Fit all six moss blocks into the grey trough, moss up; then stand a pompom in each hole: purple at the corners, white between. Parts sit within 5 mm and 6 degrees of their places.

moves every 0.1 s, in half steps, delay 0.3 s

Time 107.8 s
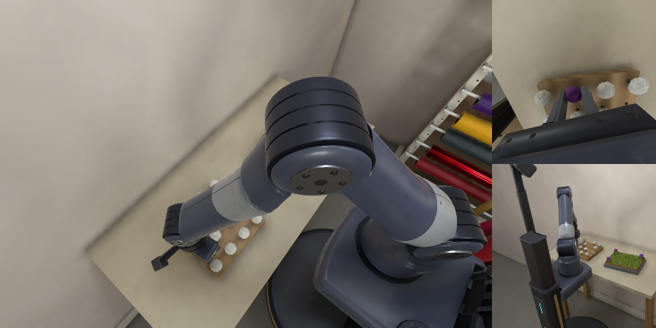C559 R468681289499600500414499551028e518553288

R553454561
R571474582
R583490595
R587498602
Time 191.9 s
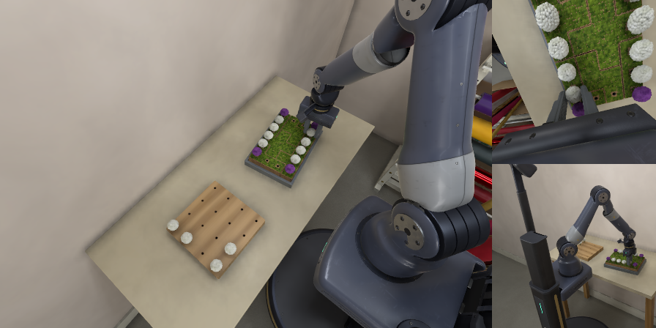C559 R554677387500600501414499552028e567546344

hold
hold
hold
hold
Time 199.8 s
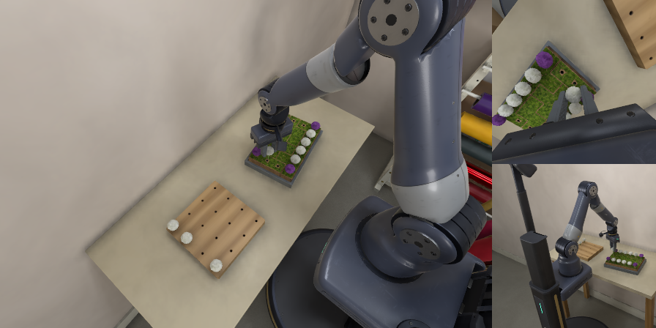C559 R516670363499600500412499452028e548541327

R502500499
hold
hold
hold
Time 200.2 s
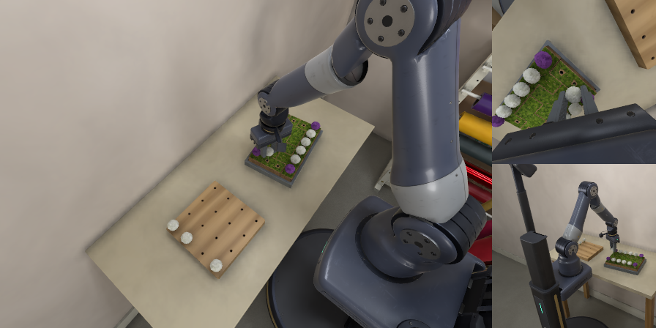C559 R516671363499600501412499452028e548542328

hold
hold
hold
R501500497
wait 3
R500500500
R500504500
R500508500
R500510500
R500508500
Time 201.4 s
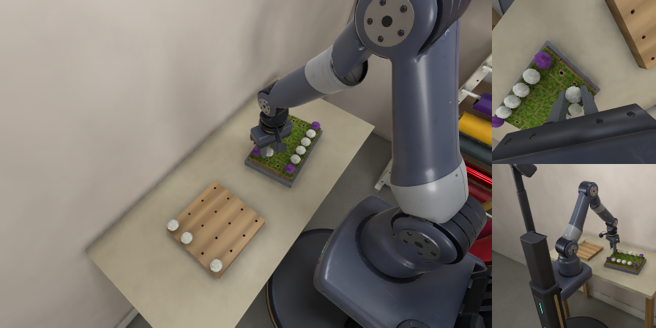C559 R516672363499600501412499452028e548542328

R502508499
R502508499
R502510499
R502510499
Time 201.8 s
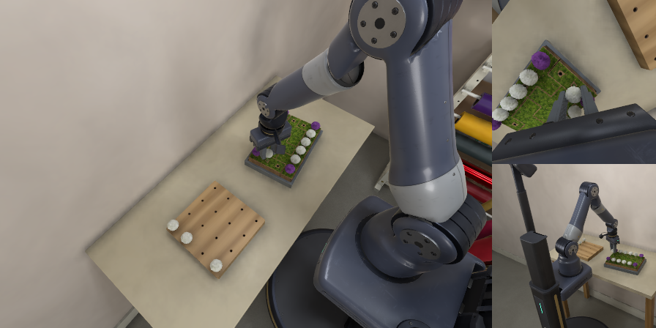C559 R516674363499600500412499452028e546543329

R502510499
R502508499
R501508502
R501510502
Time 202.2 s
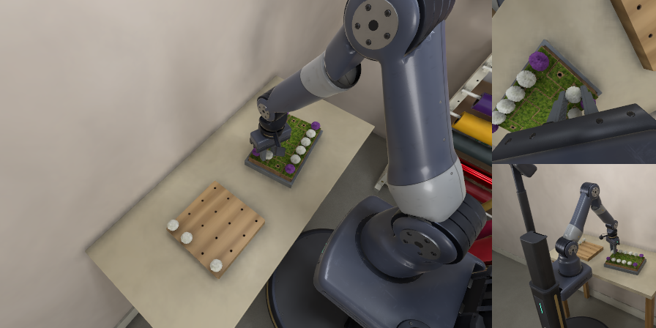C559 R516676363499600501412499452028e545544330

R502510499
R501506497500498500510
R502502499500498500509
hold
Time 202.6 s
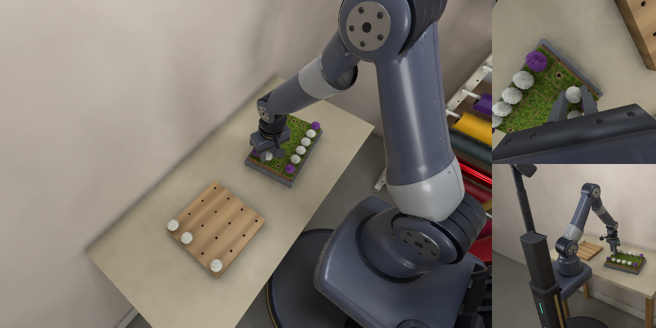C559 R516678363499600501412499452028e544546331

hold
hold
hold
R501484497
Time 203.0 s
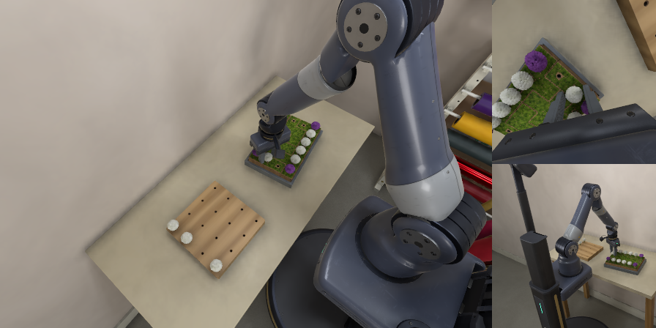C559 R516679363499600501413499451037e544546332

R501466497
R499458498
R497458497500502500504
R484468480
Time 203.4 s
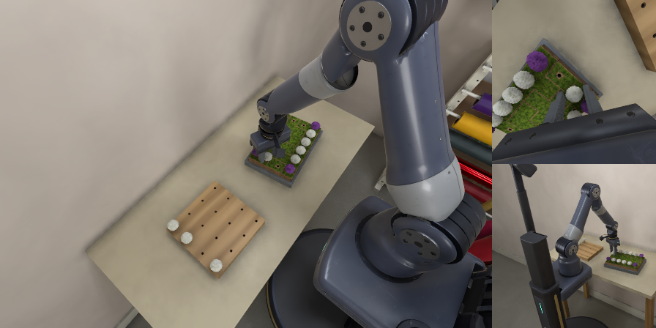C559 R516677363499600500413499451037e545546331

R468480461
R445490439
R430494422
R421496408
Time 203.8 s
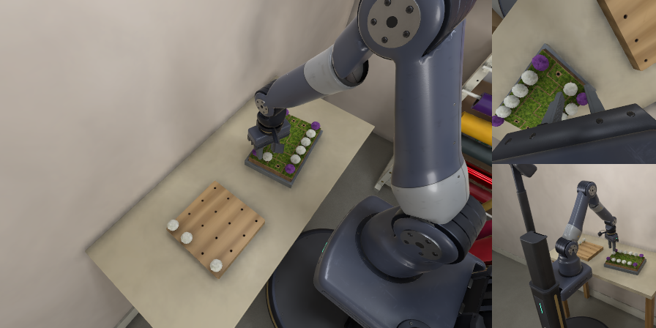C559 R513669360499600501412500452041e548541326

R417498405
R417500403
R415500404
R414500402
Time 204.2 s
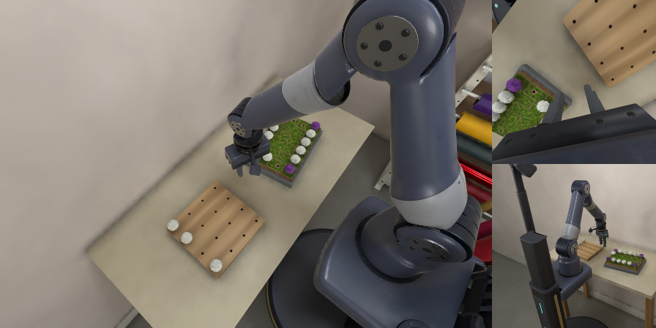C559 R497668342499600501412500452041e541540316

R415500404
R417500403
R417502405
R426510417
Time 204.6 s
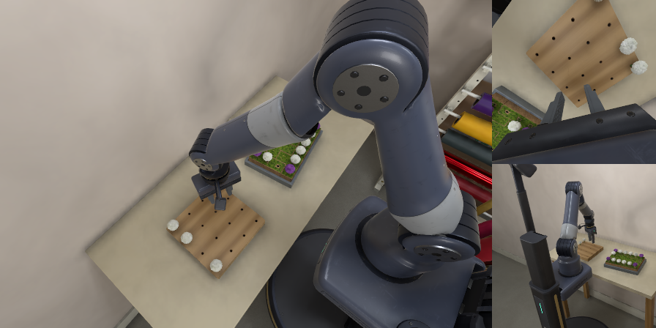C559 R478668321499600501412500452041e531543305

R442518436
R466524460
R483526478
R493520494
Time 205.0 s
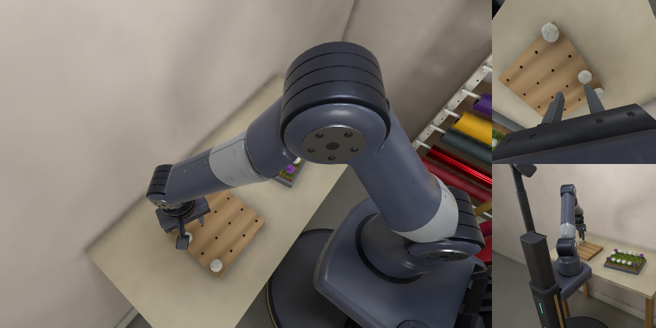C559 R461670302499600501412500452041e521549295

R499510498
R503504501
hold
hold
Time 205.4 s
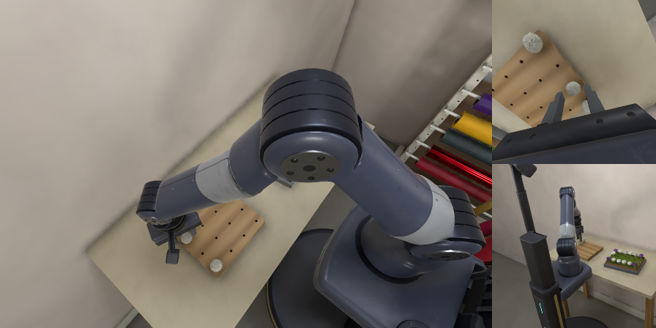C559 R457675298499600500412499452041e516555292

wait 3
R503498501
hold
hold
R503508501500498500500
R503520503
R503528503
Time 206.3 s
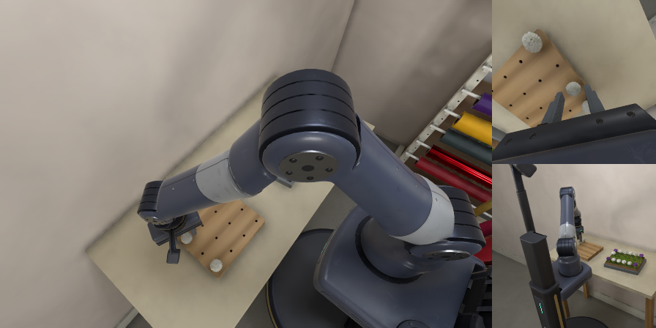C559 R457675298499600500412499452041e516555292

R503528501
R502518499
R502508499
hold
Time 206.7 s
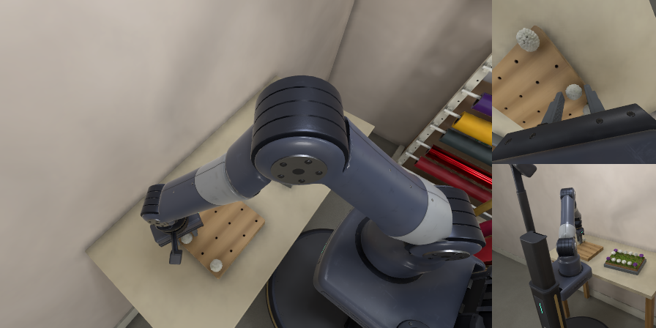C559 R457680298499600500413499451041e514557293

hold
R503498501500500500478
hold
hold
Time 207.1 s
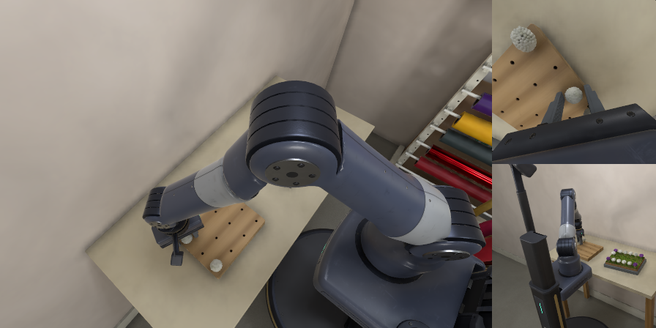C559 R457682298499600500413499451041e513559293

hold
hold
hold
R503484501
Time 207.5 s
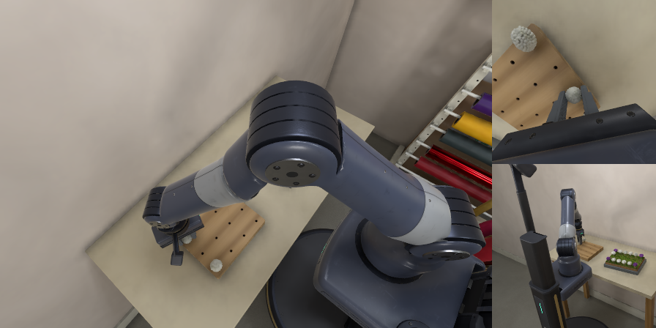C559 R457682298499600500413499451028e513559293

R503466501
R504446500
R508436505
R528444524
R551458545
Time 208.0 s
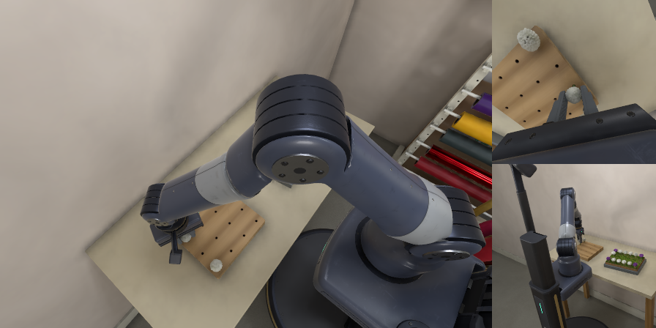C559 R457677298499600500413499451028e514557293

R573474564
R588488576
R596496584
R596498586
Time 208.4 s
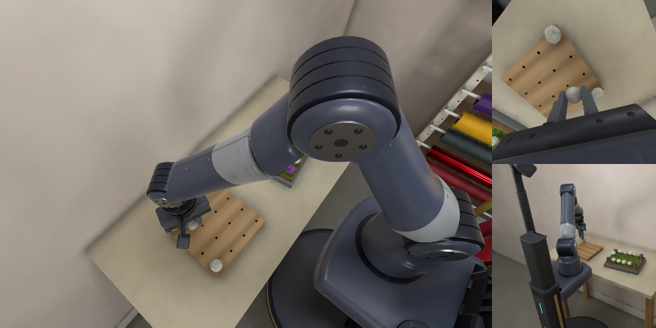C559 R465666305499600500413499451028e523548295

R596498584
R598498585
R598500585
R596500586
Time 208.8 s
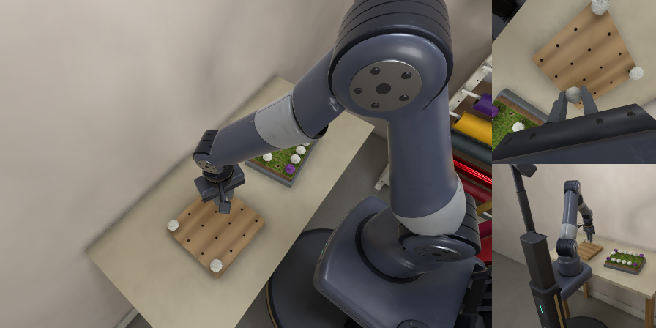C559 R485666323499600500413499451028e534541304

R594500586
R593500583
R581504572
R567512558
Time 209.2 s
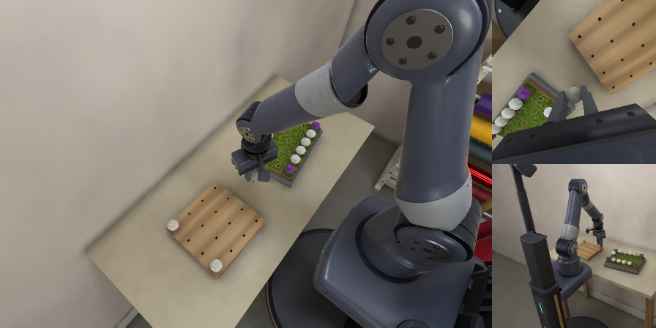C559 R507666341499600500413499451028e545537313

R544520539
R523522521
R510516509
R503510503
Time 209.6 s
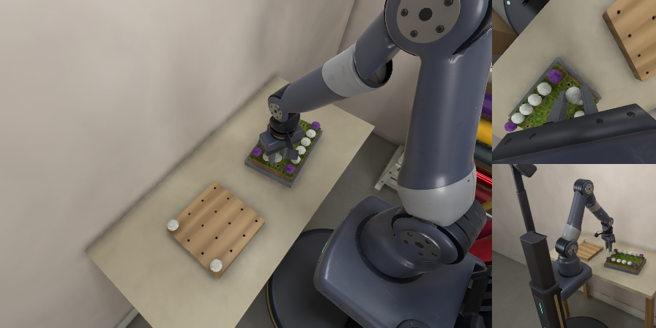C559 R523668356499600500413499451028e553536321

hold
R500502500
hold
hold
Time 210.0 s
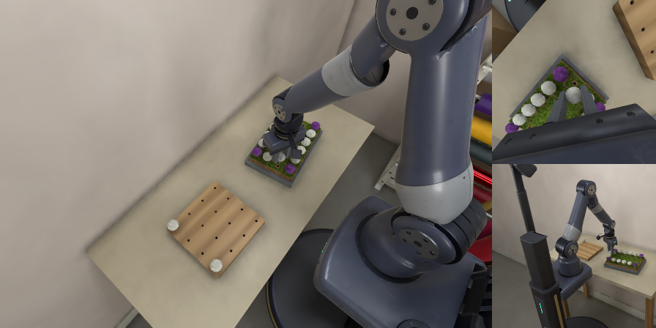C559 R525671357499600501413500451028e552538325

hold
hold
hold
R499500498
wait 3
R502502499
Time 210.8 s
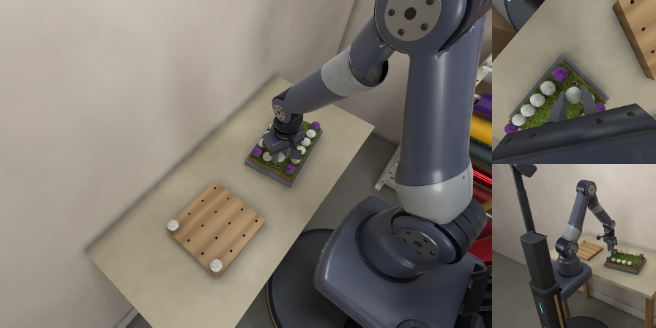C559 R525671357499600501413500451028e552539325

R502506499
R503508501
R503508501
R500508500
R500510500
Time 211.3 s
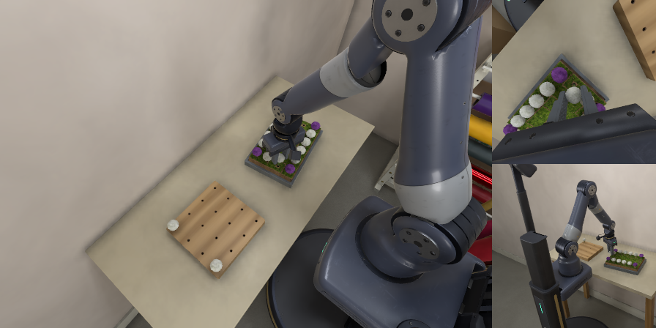C559 R525672357499600501413500451028e551539326

R500510500
R502510499
R502508499
R502508499
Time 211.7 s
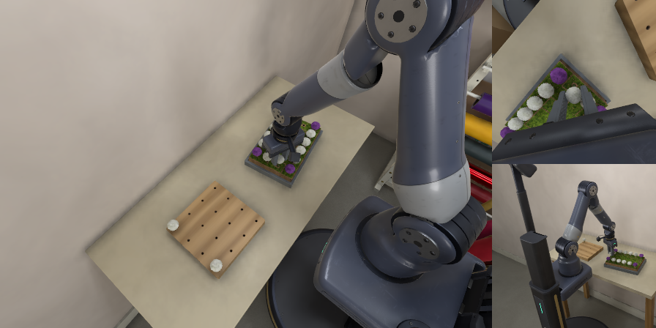C559 R525674357499600501413500451028e550540327

R502508499
R500510500
R500510500
R502510499
